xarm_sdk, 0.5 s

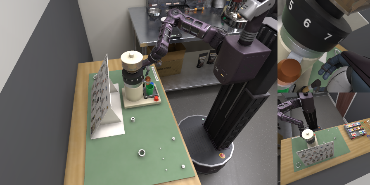R 527 -173 949, 3 3 -100, 96 -27 2, 23, tips 12 22 105, 20 58 106, 5 57 106, -8 34 56, -18 33 50. Base. Camera 691 644 1665, -11 -68 -73, -98 18 -2
arm.set_servo_cartesian([527.3, -172.7, 949.1, 178.6, -1.9, 74.7])
arm.set_gripper_position(244)
arm.move_thumb(12.5, 21.6, 104.8)
arm.move_index(19.9, 57.6, 105.8)
arm.move_middle(5.3, 57.1, 105.6)
arm.move_ring(-8.4, 33.7, 55.5)
arm.move_little(-18.0, 32.9, 50.3)
base.move(0.0, 0.0, 0.0)

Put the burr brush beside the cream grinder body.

arm.set_servo_cartesian([476.5, -167.6, 993.9, 178.6, -1.9, 74.7])
arm.set_gripper_position(531)
arm.move_thumb(12.5, 7.6, 104.8)
arm.move_index(19.9, 70.6, 105.8)
arm.move_middle(5.3, 71.1, 105.6)
arm.move_ring(-8.4, 33.7, 55.6)
arm.move_little(-17.8, 32.9, 50.4)
base.move(0.1, -0.2, 0.0)
